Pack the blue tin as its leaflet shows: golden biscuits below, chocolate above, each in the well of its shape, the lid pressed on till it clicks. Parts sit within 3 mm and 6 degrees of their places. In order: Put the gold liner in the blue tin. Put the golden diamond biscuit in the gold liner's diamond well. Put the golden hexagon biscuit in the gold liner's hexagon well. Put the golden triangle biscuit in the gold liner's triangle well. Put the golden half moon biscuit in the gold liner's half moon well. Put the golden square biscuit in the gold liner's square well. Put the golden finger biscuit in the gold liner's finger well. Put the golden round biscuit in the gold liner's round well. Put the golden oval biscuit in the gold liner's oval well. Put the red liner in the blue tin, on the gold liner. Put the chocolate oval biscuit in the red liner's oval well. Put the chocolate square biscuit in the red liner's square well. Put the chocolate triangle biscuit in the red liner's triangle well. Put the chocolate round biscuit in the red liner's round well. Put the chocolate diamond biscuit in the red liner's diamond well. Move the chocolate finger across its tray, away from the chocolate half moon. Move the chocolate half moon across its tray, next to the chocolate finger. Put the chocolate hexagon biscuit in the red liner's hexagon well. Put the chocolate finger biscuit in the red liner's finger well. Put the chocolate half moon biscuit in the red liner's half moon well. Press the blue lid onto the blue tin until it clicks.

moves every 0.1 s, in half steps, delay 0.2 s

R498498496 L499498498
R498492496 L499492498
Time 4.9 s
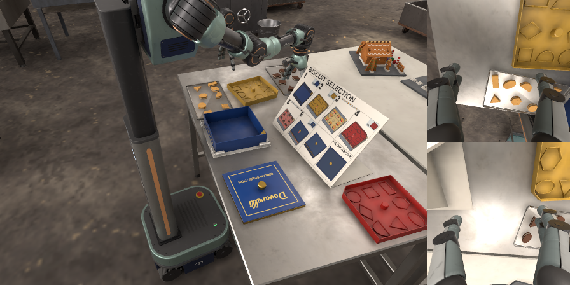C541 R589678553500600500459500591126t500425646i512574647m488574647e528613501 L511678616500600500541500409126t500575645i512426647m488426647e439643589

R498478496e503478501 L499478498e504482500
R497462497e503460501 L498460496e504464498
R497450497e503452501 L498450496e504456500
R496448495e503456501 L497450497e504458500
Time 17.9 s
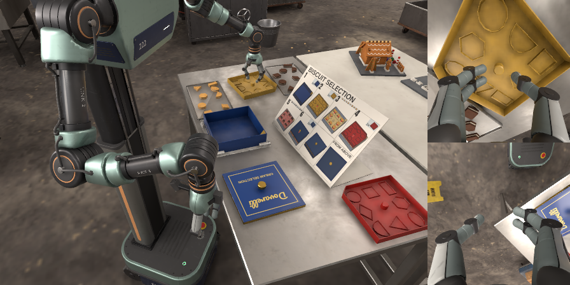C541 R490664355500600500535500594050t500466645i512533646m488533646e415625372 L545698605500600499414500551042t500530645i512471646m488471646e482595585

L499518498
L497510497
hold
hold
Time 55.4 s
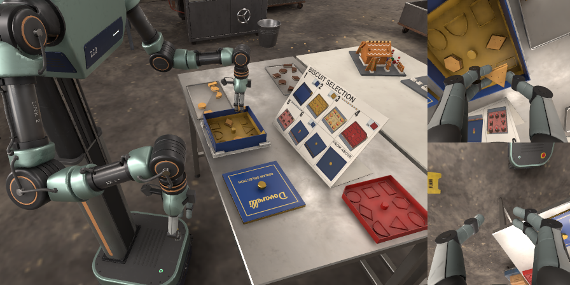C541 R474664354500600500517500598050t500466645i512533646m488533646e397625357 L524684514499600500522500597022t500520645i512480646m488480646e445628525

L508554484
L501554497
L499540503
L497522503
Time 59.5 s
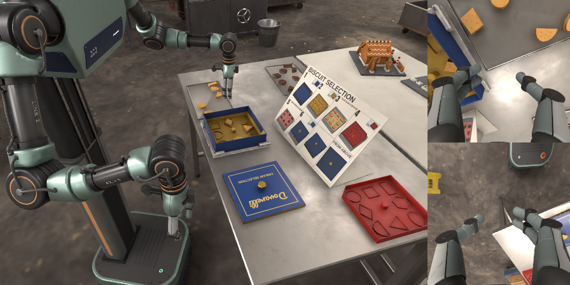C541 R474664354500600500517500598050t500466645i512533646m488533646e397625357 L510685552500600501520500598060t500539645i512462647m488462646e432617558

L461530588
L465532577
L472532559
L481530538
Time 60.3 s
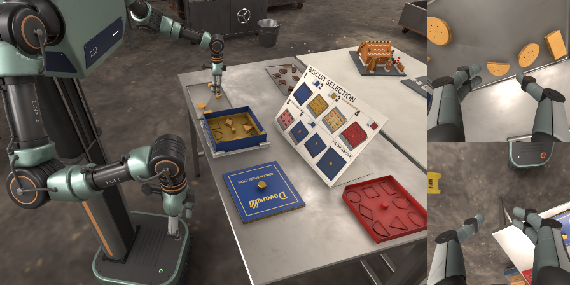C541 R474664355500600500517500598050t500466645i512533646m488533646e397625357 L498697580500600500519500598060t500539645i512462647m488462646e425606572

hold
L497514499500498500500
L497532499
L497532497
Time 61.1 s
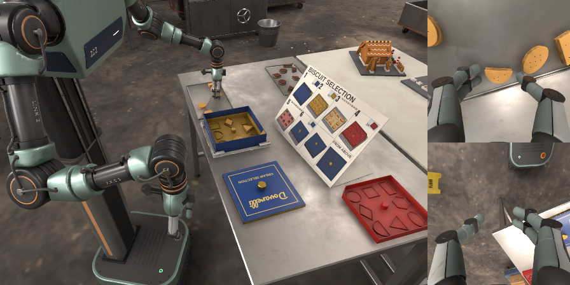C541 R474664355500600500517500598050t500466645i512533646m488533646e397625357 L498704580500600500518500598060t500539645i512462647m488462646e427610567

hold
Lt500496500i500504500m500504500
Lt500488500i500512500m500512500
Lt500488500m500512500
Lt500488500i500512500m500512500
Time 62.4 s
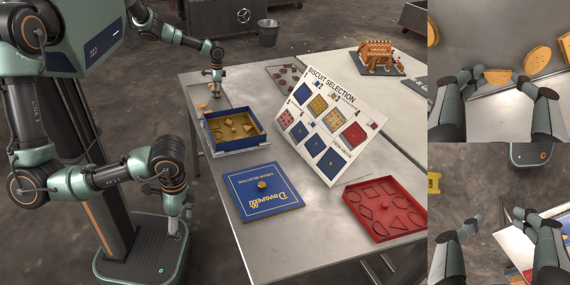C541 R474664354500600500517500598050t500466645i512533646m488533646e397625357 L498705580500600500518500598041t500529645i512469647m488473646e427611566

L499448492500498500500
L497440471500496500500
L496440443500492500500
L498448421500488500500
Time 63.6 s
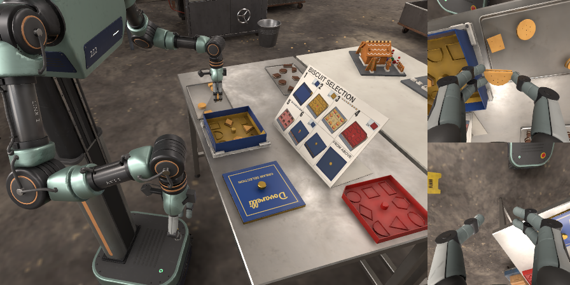C541 R474664355500600500517500598050t500466645i512533646m488533646e397625357 L497684538500600500495500600041t500529645i512469647m488473646e421617561

L498498395500484500500
L496500396500484500500
L496502402500486500500
L497508410500488500500
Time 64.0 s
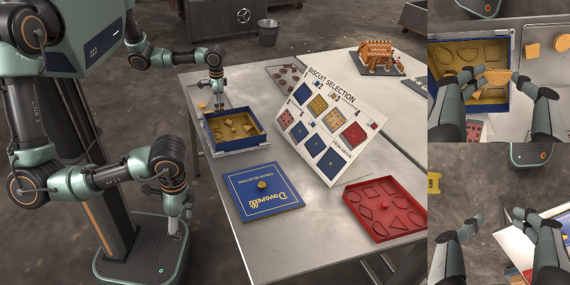C541 R474664354500600500517500598050t500466645i512533646m488533646e397625357 L497684515500600500483500599041t500529645i512469647m488473646e420630537

L498518427500488500500
L498538458
L497554482
L498554496
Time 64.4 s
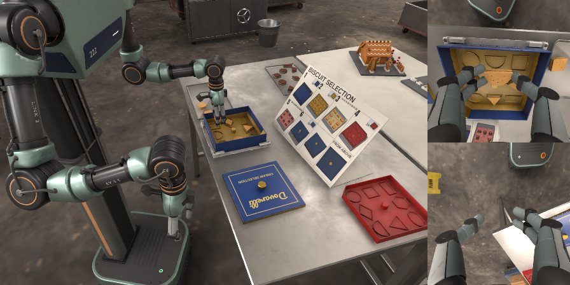C541 R474664354500600500517500598050t500466645i512533646m488533646e397625357 L497687497500600500474500596041t500529645i512469647m488473646e419634513

L499540503
L499522503
hold
hold
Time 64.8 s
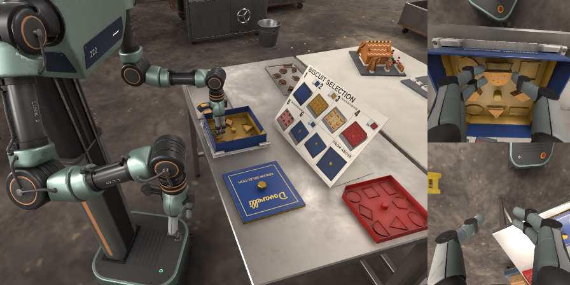C541 R474664354500600500517500598050t500466645i512533646m488533646e397625357 L497697496500600500474500596041t500529645i512469647m488473646e419634510

hold
hold
L497498503500498500500
L497504503500500500500
L497516503
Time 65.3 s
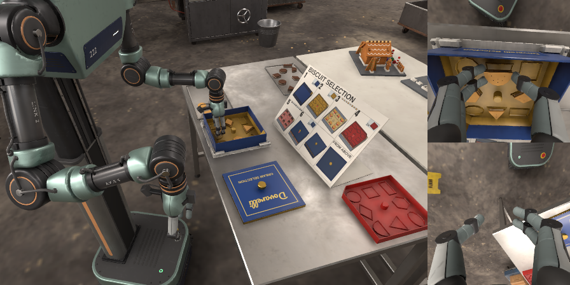C541 R474664354500600500517500598050t500466645i512533646m488533646e397625357 L497698496500600500474500596041t500529645i512469647m488473646e419634510

L497522503500502500500
L499520503
L499512503
L498506501
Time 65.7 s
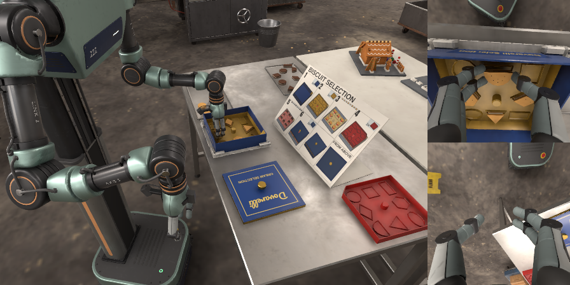C541 R474664354500600500517500598050t500466645i512533646m488533646e397625357 L497701496500600500474500597041t500529645i512469647m488473646e419634510

L498502501t500497500i500504500m500501500
Lt500499500i500500501m500500501
Lt500501500i500498500m500498500
Lt500502500i500497500m500497500
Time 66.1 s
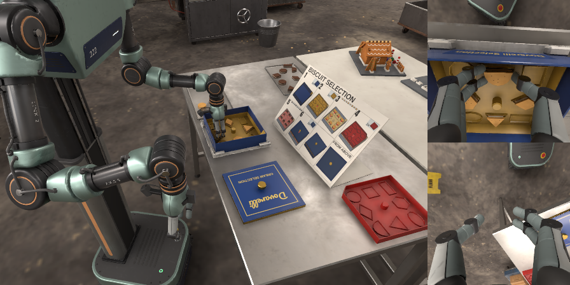C541 R474664354500600500517500598050t500466645i512533646m488533646e397625357 L497702496500600500474500597041t500530645i512470647m488473646e419634510

Lt500504500i500495500m500496500
L498502501t500506500i500492500m500492500
Li500492500
Li500493500
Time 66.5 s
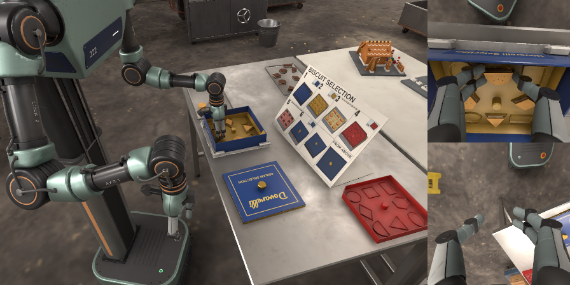C541 R474664354500600500517500598050t500466645i512533646m488533646e397625357 L497702497500600500474500597046t500532646i512469646m488471647e419634510

Li500499500
Li500502500
L498484501
L498458501
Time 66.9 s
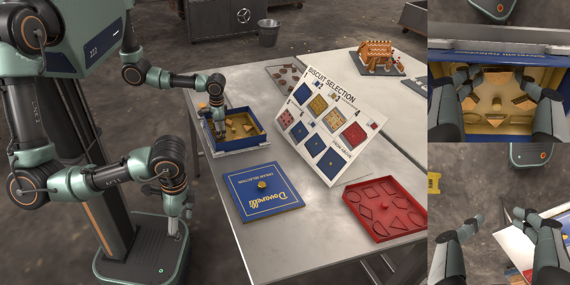C541 R474664354500600500517500598050t500466645i512533646m488533646e397625357 L497703496500600500474500597058t500537646i512460647m488464647e419634510

L499434503
L497420503500498500500i500501500
L493428516500482500500t500495500i500505500m500505500
L487456538499458503500
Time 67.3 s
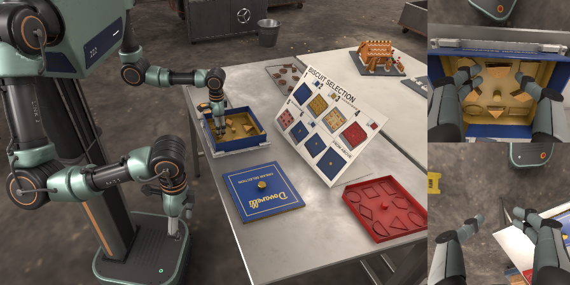C541 R474664354500600500517500598050t500466645i512533646m488533646e397625357 L497695496500600500474500597057t500537646i512463647m488464647e418634510

L485478554499442503500t500495500i500505500
L485490558500436500500i500502500
L485494558500432500500t500494498i500505499m500504499
L484496556500432500500t500499500i500502500m500501500
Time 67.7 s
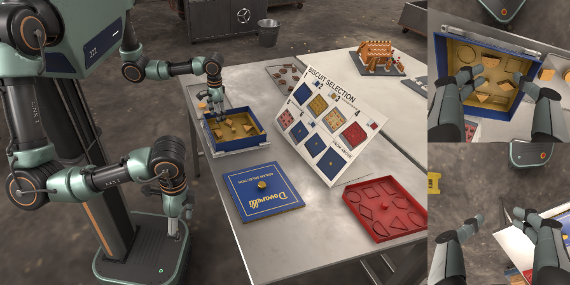C541 R474664354500600500517500598050t500466645i512533646m488533646e397625357 L495684503500600500449500586048t500533646i512467647m488468647e418634519

L484498556500434500500i500501500
L484500556500434500500
L484500556500434500500t500501500
L482502557500432500500
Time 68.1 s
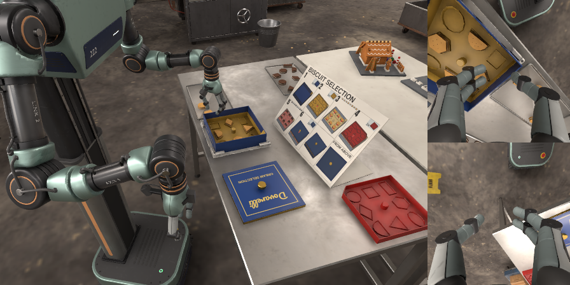C541 R474664354500600500517500598050t500466645i512533646m488533646e397625357 L492683516500600500414500551044t500531645i512470646m488470646e415630535

L484506554500434500500
L484512556500434500500
L485526554500436500500
L487540547500444500500
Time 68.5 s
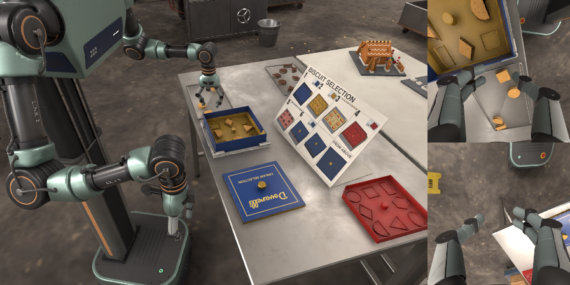C541 R474664354500600500517500598050t500466645i512533646m488533646e397625357 L489684527500600500400500504045t500531645i512470646m488470647e413623551

L489546535500458500500
L492542518499478498500
L496530506
L497514499502498499500
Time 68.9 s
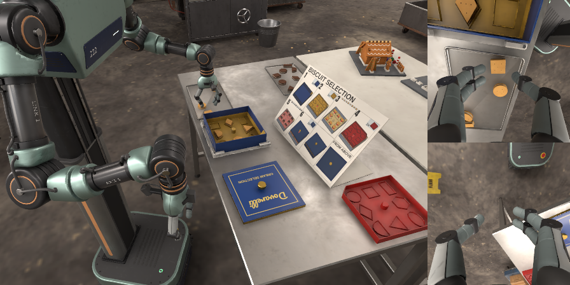C541 R474664355500600500517500598050t500466645i512533646m488533646e397625357 L486692538499600500407499463045t500531645i512470646m488470647e411619558

hold
hold
hold
L498516501
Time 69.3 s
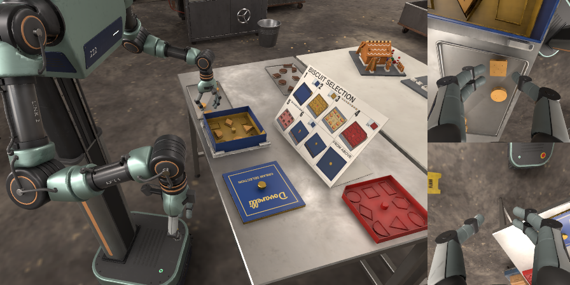C541 R474664354500600500517500598050t500466645i512533646m488533646e397625357 L486697538500600500409500459045t500531645i512470646m488470647e411620556

L498532501
L500532500
L498524501
L498518501
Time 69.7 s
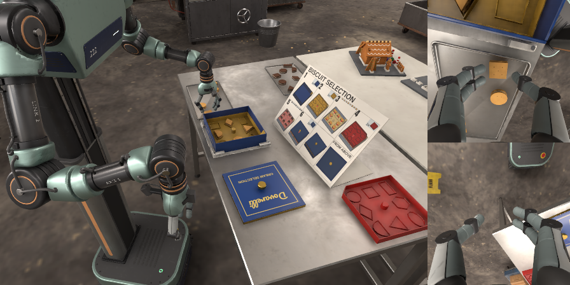C541 R474664355500600500517500598050t500466645i512533646m488533646e397625357 L486700538500600500409500460045t500531645i512470646m488470647e411621554

L498510501
hold
hold
Lt500496500i500504500m500504500
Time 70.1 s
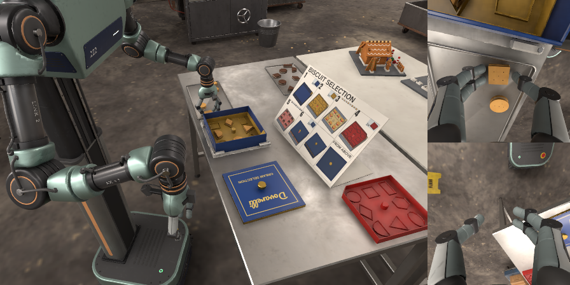C541 R474664354500600500517500598050t500466645i512533646m488533646e397625357 L486705538500600500409500460045t500531645i512470646m488470647e411623551

Lt500492500i500507500m500507500
Lt500496500i500503500m500503500
Lt500498500i500502500m500502500
Li500505500m500505500
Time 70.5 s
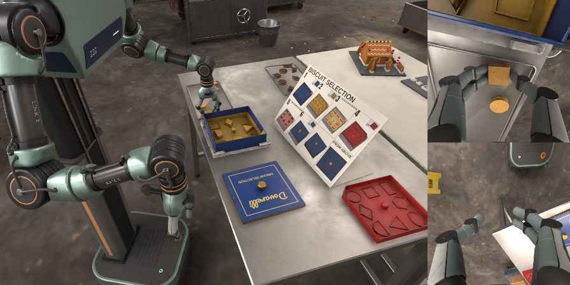C541 R474664354500600500517500598050t500466645i512533646m488533646e397625357 L486705538500600500408500460036t500527645i512474646m488474647e411623551

Li500505500
Lm500505500
Lt500496499i500500499m500501499
Lt500492498i500502499m500502499
L498496501
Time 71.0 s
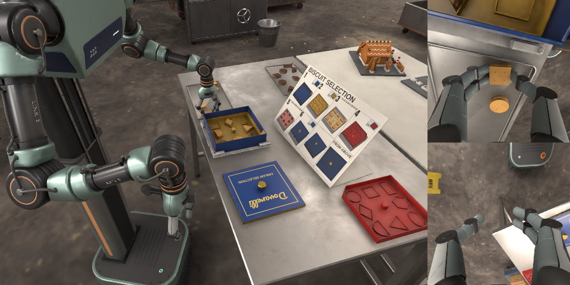C541 R474664354500600500517500598050t500466645i512533646m488533646e397625357 L486705538500600500408500460034t500528646i512477647m488477647e411623551

L498488501i500504499m500504499
L497466499t500495499
L498444496
L504428488499502503500
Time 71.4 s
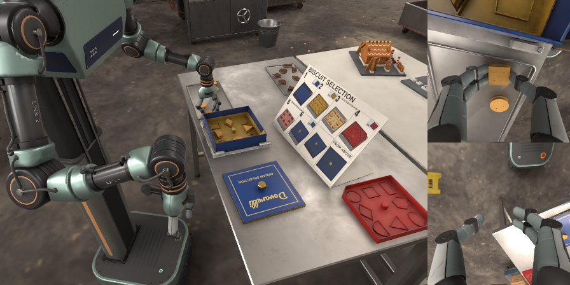C541 R474664354500600500517500598050t500466645i512533646m488533646e397625357 L486704538500600500408500460032t500525645i512476646m488476647e411623552

L509422475497504508500
L518434445495508513500
L527456419493514520500
L531480407492516523500
